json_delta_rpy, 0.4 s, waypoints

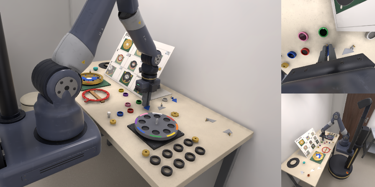R 463 42 23, 0 0 -100, 100 3 0, 8. Base. Camera -108 -571 468, 59 68 -43, 78 -62 9

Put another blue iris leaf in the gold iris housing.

{"arm": {"position": {"x": -6.5, "y": 27.3, "z": 53.9}, "grip": 0.00}, "base": {"forward": 0.1, "left": 0.0, "turn_left": 0.0}}
